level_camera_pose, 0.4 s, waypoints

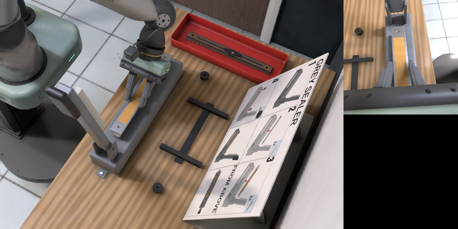R -88 994 602, -28 81 -52, -88 0 47, 31. Camera 1097, 0 87 49, 100 0 0
R478749400472581448412500547031

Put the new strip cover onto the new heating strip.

R478750400472581448412500547021
